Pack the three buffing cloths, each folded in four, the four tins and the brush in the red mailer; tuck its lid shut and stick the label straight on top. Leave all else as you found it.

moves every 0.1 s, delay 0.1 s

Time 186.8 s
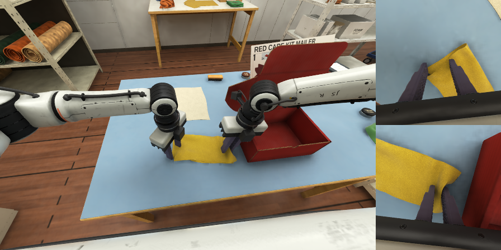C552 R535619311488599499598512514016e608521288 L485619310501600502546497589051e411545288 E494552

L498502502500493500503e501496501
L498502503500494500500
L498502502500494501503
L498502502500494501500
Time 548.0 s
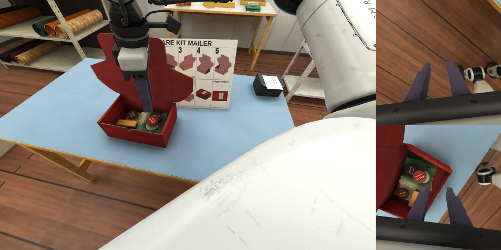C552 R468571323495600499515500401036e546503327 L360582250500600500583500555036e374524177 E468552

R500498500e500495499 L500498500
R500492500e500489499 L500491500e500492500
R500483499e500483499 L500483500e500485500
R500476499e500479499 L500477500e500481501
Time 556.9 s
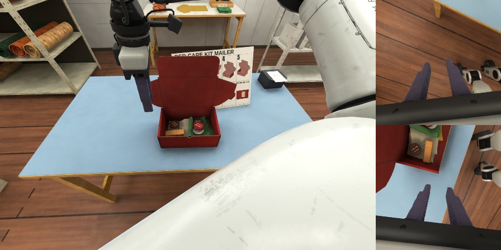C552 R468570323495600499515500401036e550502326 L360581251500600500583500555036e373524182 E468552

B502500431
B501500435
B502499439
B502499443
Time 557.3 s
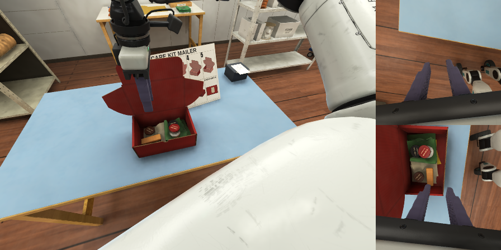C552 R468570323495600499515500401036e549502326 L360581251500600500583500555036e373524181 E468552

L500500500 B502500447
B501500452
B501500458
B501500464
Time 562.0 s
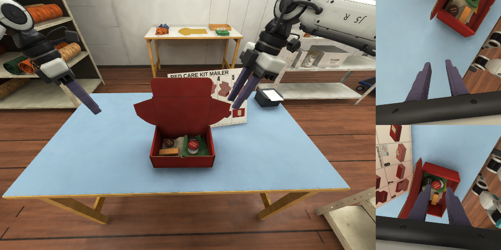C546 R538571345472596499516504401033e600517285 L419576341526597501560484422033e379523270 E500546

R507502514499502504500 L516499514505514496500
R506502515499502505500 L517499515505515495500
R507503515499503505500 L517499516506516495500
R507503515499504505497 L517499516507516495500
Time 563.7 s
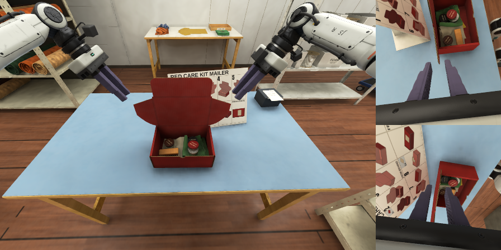C546 R545575362453588498503500400030e593524290 L438575359547588502503500400030e394528285 E500546

hold
R499503500 L502503500
R498506499 L504506500500501500500
R496510498 L506509500
R494512498500501500500 L508512501e501503501
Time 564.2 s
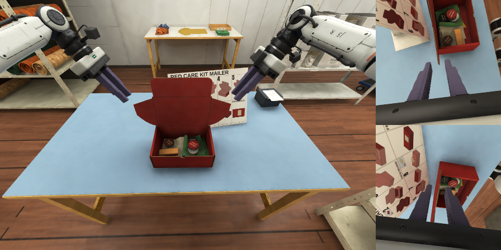C546 R544577362453588499503500400030e594525290 L439577359547589501503500400030e395529285 E500546

R493514498 L509514501e501504501
R493515498500501500497 L509515500500501500497e502505502
R493515499 L509515500500501500497e501506500
R492514500 L509514500e500506500
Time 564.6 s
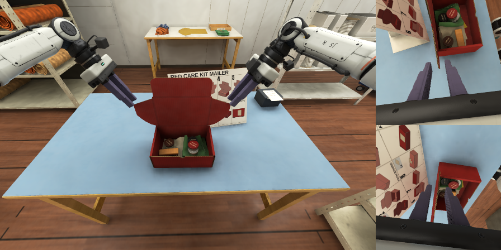C546 R541584361453588499501500400030e595528290 L443584359547589501502500400030e395531286 E500546

R492514500 L508514500e501507501
R492514500 L507514500e501507501
R494512500 L506512500e501506501
R496508500 L504508501e501503500
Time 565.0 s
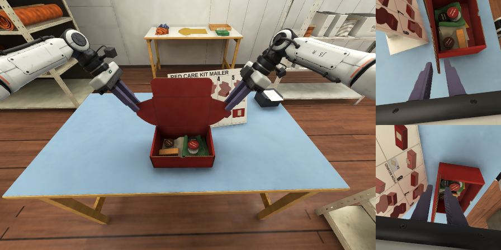C546 R537590361453588499502500400027e594531291 L446590359546589501502500400027e396534286 E500546

R498504500 L502504500e500502500
R499501500
L500500500
R500500500500500500496 L500500500500500500496
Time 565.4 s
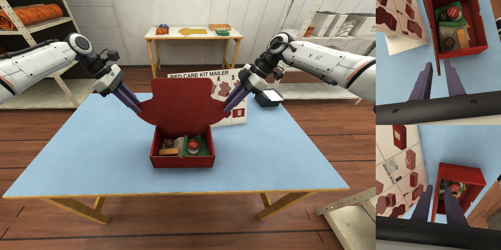C546 R537591361453588499502500400027e594531291 L447591359547589501502500400027e396535286 E500546

hold
hold
hold
L500500500500500500496
R500499500500500500496
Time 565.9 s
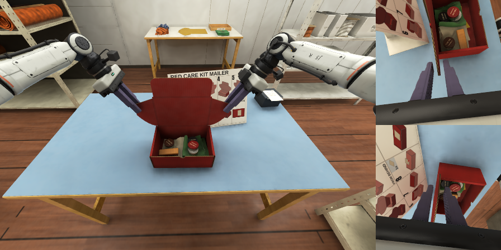C546 R537591361453588499502500400023e594531291 L447591359547589501502500400018e396535286 E500546

L500500500500500500495
R500500500500500500495
hold
hold
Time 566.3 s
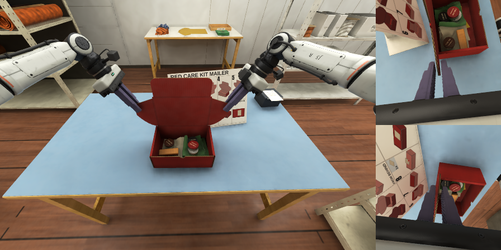C546 R537591361453588499502500400014e594531291 L447591359547589501502500400014e396535286 E500546

R500500500500500500496 L500500500500500500496
hold
R500500500500500500497 L500500500500500500497
hold
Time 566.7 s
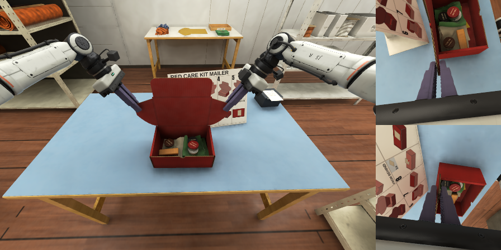C546 R537591361453588499502500400003e594531291 L447591359546589501502500400003e396535286 E500546

R500500500500500500497 L500500500500500500497
hold
hold
R500500500500500500505 L500500499499500500505
hold
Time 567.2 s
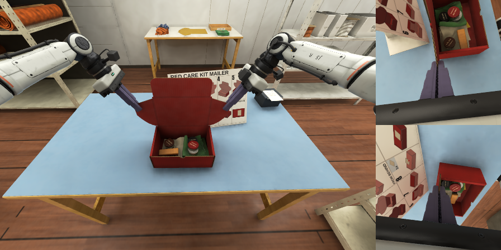C546 R537591361453588499502500400002e594531291 L447591359546589501502500400002e396535286 E500546

hold
hold
hold
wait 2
R500500498500503500500 L500500498500497500500
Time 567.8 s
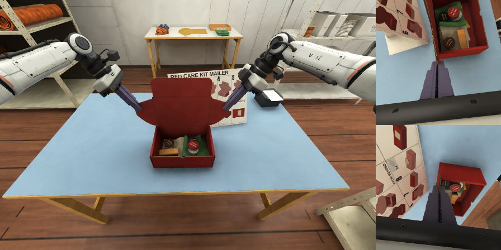C546 R537591361453588499502500400002e594531291 L447591359547589501502500400002e396535286 E500546

R500500496500506500500 L500500496500494500500
R500500495500508500500 L500500495500492500500
R500500495500509500500e513493492 L501500495500491500500
R499500494500509501500e513493492 L501500495500491499500
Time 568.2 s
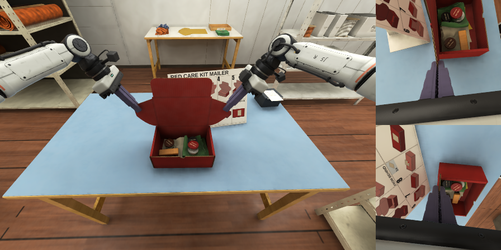C546 R537591359453588504492500400002e599530288 L447591358546589506512500401002e390535282 E500546

R499500494499510501500e513498491 L501500494499490499500
R499500494499511501500e512499492 L501500494499489499500
R499500494500511501500e512495491 L502500494500489499500
R498500494500511500500e510495492 L502500494500489499500
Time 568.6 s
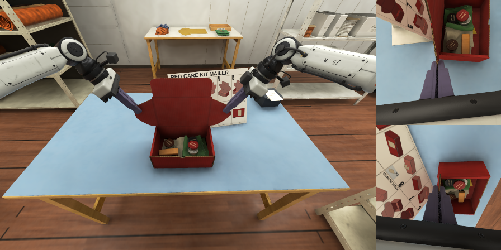C546 R536591357454588511477500403002e605528284 L448591355545588513527501404002e385534278 E500546

R498500494500512500500 L502500494500488499500
R497500493500513501500 L503500494500488499500e491495491
R497500493500513500500 L503500493500488499500
R497500493500513500500 L504500493500487500500
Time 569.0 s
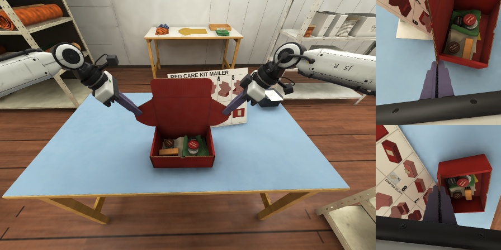C546 R535591354457588521459501409002e610526280 L449591353542588522544501410002e381533273 E500546

R497500493500513501500 L504500493500487500500
R496500493500513501500 L504500493500487499500
R495500493500513501500 L504500493500486499500
R495500493500514501500 L505500493500486499500
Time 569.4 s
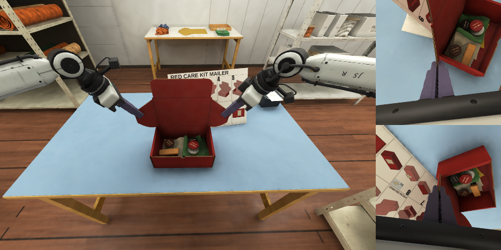C546 R534591351462588530442502419002e612523277 L450591349537588531561502421002e378532270 E500546

R495500493501514500500 L505500494501486499500
R495500493501514501500 L506500494501486499500
R495501493501514501500 L506500493501487499500e501493500
R494501494501514501500e495492502 L506501493501487499500e501494501
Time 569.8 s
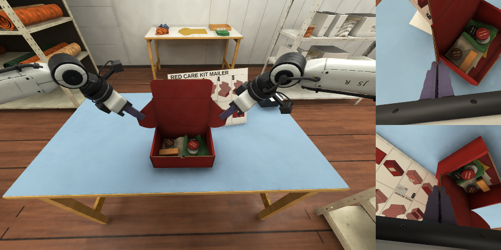C546 R532591348468587539426503433002e612521277 L453591347530587540577503436002e377530269 E500546

R494501494501514501500 L506501494501486499500
R494501494501513501500 L507501494502486499500
R494502494502513501500 L507502495502487499500
R493502495502514501500 L507502495502487498500
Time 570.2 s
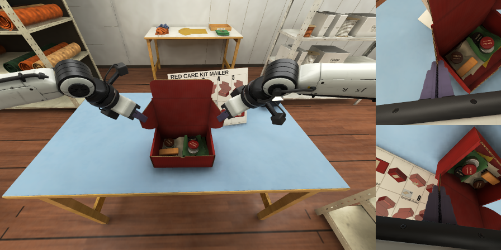C546 R529591346476585547413503450002e609518279 L455591344521585548589504454002e379529271 E500546

R493501495502513501500 L506501495502487498500
R493501495502513501500 L507501495502487498500
R494502495502513502500 L507502495502487499500
R494502496502512502500 L507502496502488498500
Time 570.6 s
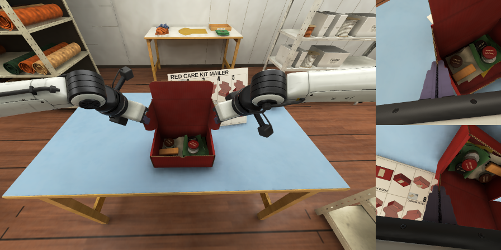C546 R526592343485583554405503469002e604518282 L458592342512583554596503473002e382530275 E500546

R494502496502512502500 L506502496502489498500
R493502496502512502500e485498510 L506502497503489498500
R494502497502511502500 L506502497503489498500
R494502497502510501500 L506502497503489498500
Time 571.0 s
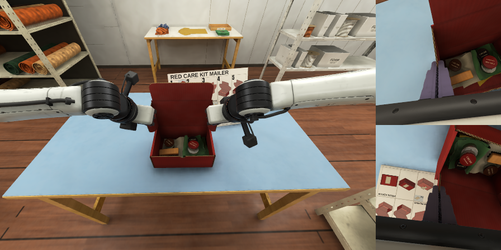C546 R523593342493580559401501487002e598518287 L461593341504581559599502490002e387531279 E500546

R494502497502510502500 L506502498502490498500
R495502497502509502500 L505502498502491498500e512499509
R495502497502509502500 L505502498502491498500e512500509
R495502498502508502500 L505502498502492498500
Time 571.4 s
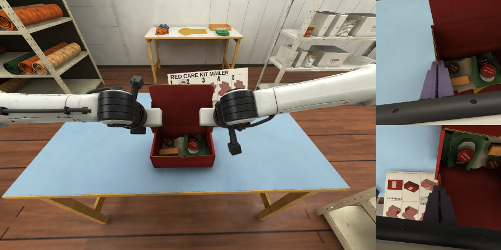C546 R521593341500578562400499501002e591519290 L463593340497578562600500505002e393531284 E500546

R496502499502507501500 L504502498502493498500
R498501499501504501500 L502501499502496499500
hold
R500500500
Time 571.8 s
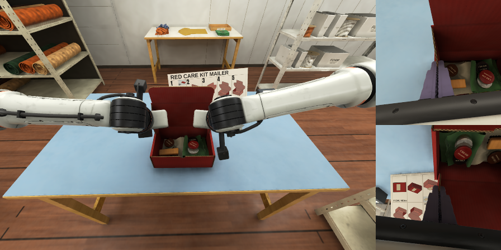C546 R520594340504577564401497510002e588520292 L465594339493577564599498514002e395533286 E500546

hold
R500500500500500500500
R500502498502500500500 L500502498502500500500
R500504496505500500500 L500504496505500500500
R500505495506500500500 L500505495506500500500
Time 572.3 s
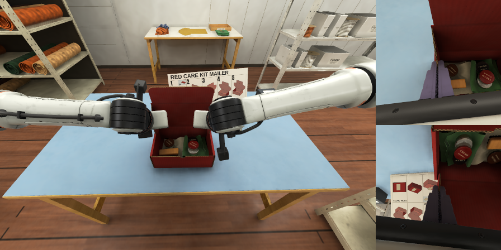C546 R520595340504575566400497509002e588521292 L465595339493575566599497513002e395534286 E500546

R500505495506500500500 L500505495506500500500
R501506495507500500500 L500506495507500500500
R501507494508500500500 L500507494508500500500
R501507494508500500500e491507504 L500507495508500500500
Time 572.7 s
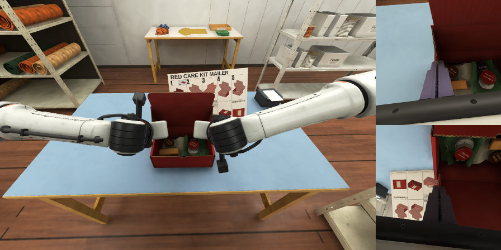C546 R520597338504567574400496508002e587525293 L465597337493567574599496512002e396538286 E500546

R500507495508500500500 L500508495508500500500
R500508495508500500500 L499508494508500500500
R500508495508500500500 L499509494508500501500e507510503
R500508495509500500500 L500509495509500500500
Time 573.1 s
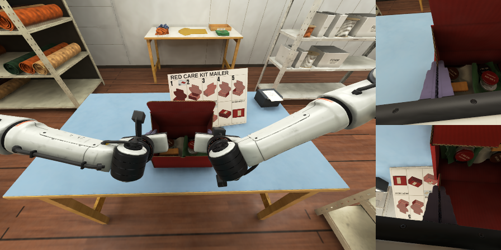C546 R520601335503557582400495507002e583530295 L465601334493557582599495511002e397543286 E500546

R500508495508500500500e486513504 L500509495509500500500
R499509494508500500500e474498507 L499509496508500500500
R500509495508500500500e464486508 L499509496508500500500
R500509496507500500500e459486506 L500508497507500500500
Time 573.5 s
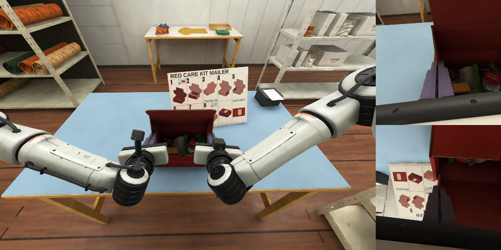C546 R520604333503545589400494506002e572530298 L464604332494544589599494510002e400549287 E500546

R501508497508500500500e460493504 L500508497508500501500
R501508498507500500500e465499502 L500508497507500500500
R501507498506500500500e471503501 L500507497506500500500e502517496
R500506498506501500500e478508500 L500507498505500500500e500518494
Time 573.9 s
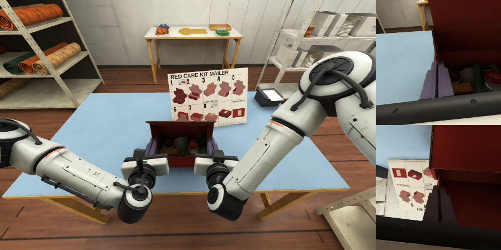C546 R520608332502534594400493505002e556529299 L465608331494533594599493509002e403556287 E500546

R499504498505501500500e485510500 L500506498505500500500e500515495
R499502499 Le500508497
hold
hold
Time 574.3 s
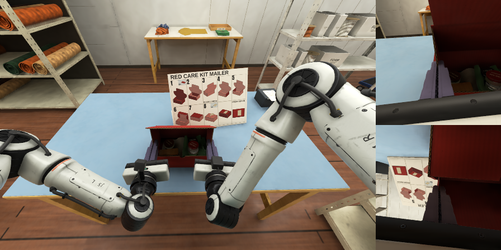C546 R520609331503528596400493505002e552532299 L465609331494528596599493509002e403560285 E500546

R500500500500500500510
hold
hold
hold
hold
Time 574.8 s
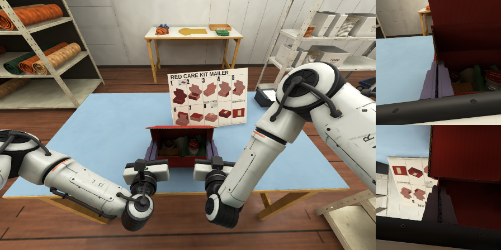C546 R520609332503528596400493505012e552532299 L465609331494528596599493509002e403560285 E500546

hold
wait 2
R500499498497499501500
R501496496491497502500
R501494493486496502500
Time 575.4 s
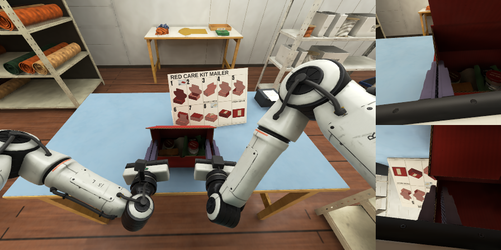C546 R520609331501534594400492504012e556528299 L465609330494527596599493509002e403560285 E500546

R501492490484497502500e536469495
R500490488483498502500e543475492
R501489488483498502500e545478489
R502489489484498502500e543482486
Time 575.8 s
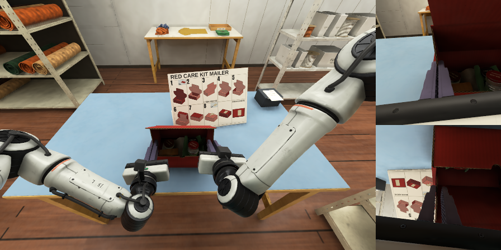C546 R521604326496556583401490503012e573516296 L465609330494528596599493508002e403560285 E500546

R503490492484498501500e543486484
R507491495484497502500e547486479
R513491498485495504500e553488472
R518492499486493507500e563497462
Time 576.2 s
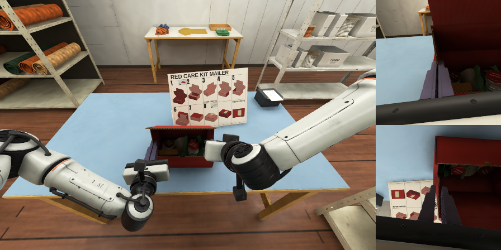C546 R524600323491574567401487500012e593510287 L465609330494528596599493508002e403560285 E500546

R522492500486492509500e567509454
R523491501486491509503e558514452
R520489502488491508500e542512458
R513487503489492506497e524505472
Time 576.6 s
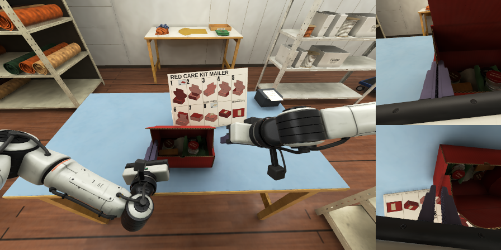C546 R533596324473583549404474492012e618514267 L464609331494528596599493509002e403560285 E500546

R506484504490494503500
R501479505492493500496
R499474505493490498500
R498469506494488496500
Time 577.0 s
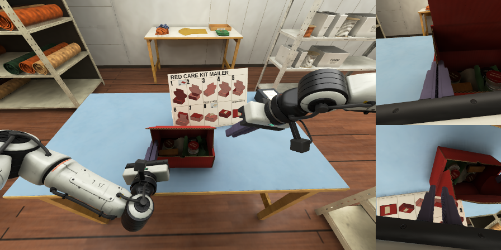C546 R535587326467588534406470485008e619512264 L465609330494528596599493508002e403560285 E500546

R498468506496487495497
R498471505497486495500
R498475505497485495497
R497480503498485495500
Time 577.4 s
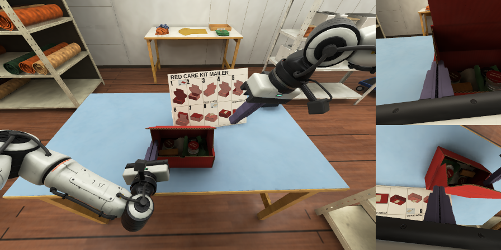C546 R534574328468592522409476466001e615507267 L465609330494528596599493508002e403560285 E500546

R495487501499486495500
R492492500499487494500
R488494500500486494497e481490513
R485495500500485494497e480490513
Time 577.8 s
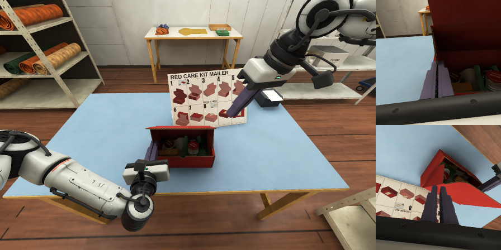C546 R530569329472595514417483448006e609504272 L465609330494528596599493509002e403560285 E500546

R482495500501485494500
R479496500501484494500
R478496500501484494500
R478497500502484494500
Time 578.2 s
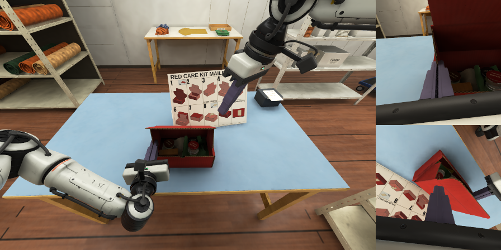C546 R522567328478597509430491429000e598500279 L465609330494528596599493508002e403560285 E500546

R478497499502484494500
R479498499501484494500
R481499500501485495500
R483501500501485495500
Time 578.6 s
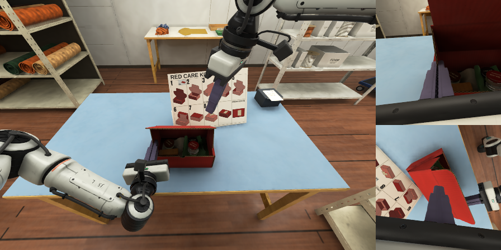C546 R513566328485599507449498414000e587499284 L465609330494528596599493508002e403560285 E500546

R485503499500485495500
R485505498500484495500
R485507499500483495500
R486509499499482494500
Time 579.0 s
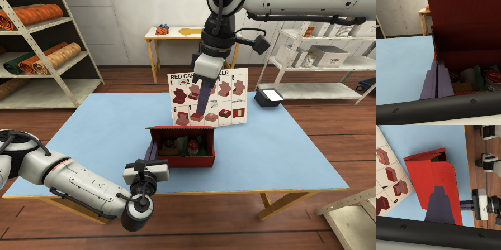C546 R506568327491600504472501404000e577500289 L465609330494528596599493508002e403560285 E500546

R486511499499483495500e477503507
R487511499499485496500
R490510499499486496500
R492508499499489497500
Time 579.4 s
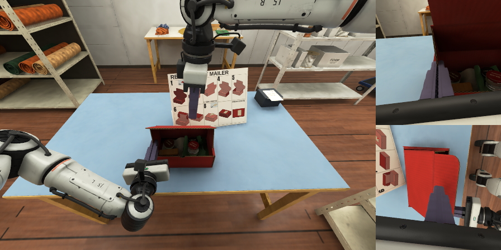C546 R500573327498600500496500400000e568502291 L465609330494528596599493508002e403560285 E500546

R494506499500493498500
R497504500500496499500
hold
R500500500
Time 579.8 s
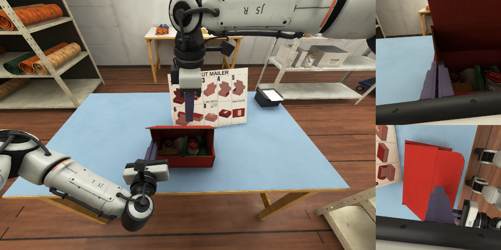C546 R499574327500600500503500400000e565503292 L465609330494528596599493508002e403560285 E500546

hold
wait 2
R500505497
R500510493
R500512490501500500500
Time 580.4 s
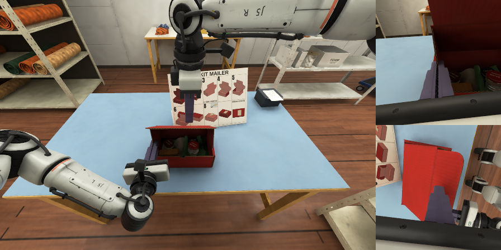C546 R499576325500600500503500400000e566503292 L465609330494528596599493508002e403560285 E500546

R500510490503500500500
R500509490505500501500
R500509489507500500500
R501510490507500500500
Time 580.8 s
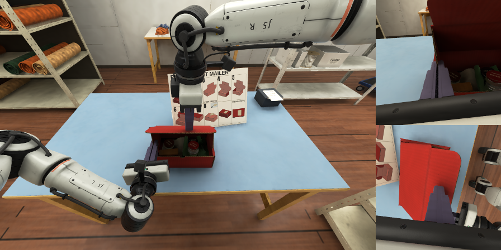C546 R499580321499600508503508400000e569502291 L465609330494527596599493508002e403560285 E500546

R501512491507500500500
R501514492506499500500
R501515493506499500500
R501516495506500500500
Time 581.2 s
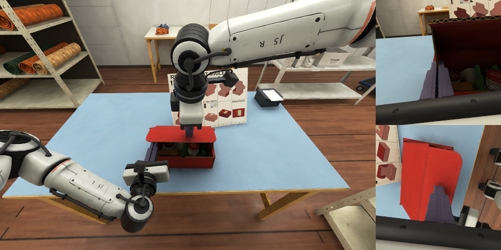C546 R499585318499598520503520402000e571500290 L465610330494527596599493508002e403560285 E500546

R501517496506500499500
R500518498506500499500e493498500
R500518500507500500500
R501517501507500500500
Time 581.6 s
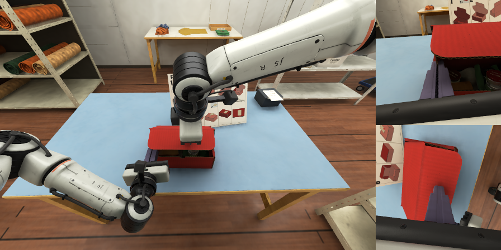C546 R499591318499595531503531405000e569499290 L465610330494528596599493508002e403560285 E500546

R501515502507500500500
R500512501
L499498502500499500500
hold
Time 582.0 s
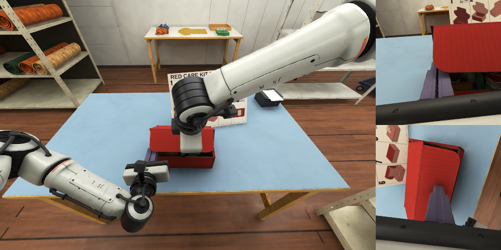C546 R499594319498592538503538408000e567499290 L465610330495528596599493508002e403560285 E500546

hold
L498499501500499500510
L498501501500499500511e497505496
R501504499 L498502500e496509494
L498502497e496509494
